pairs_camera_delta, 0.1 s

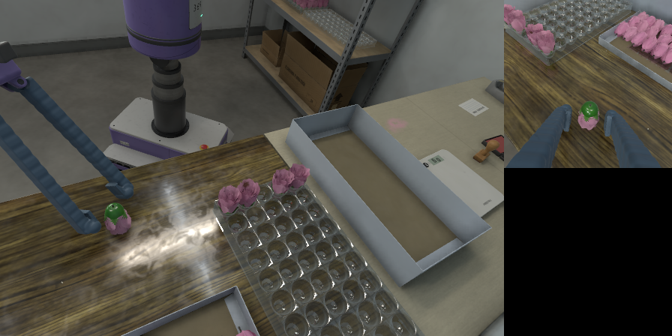R -299 75 601, 39 77 51, -41 64 -65, 68. Camera 597, 16 -65 -74

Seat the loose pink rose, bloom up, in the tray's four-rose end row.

position x=+7 y=+14 z=+8 rotation rx=-0.7 ry=+0.2 rz=+0.4 grip=-3
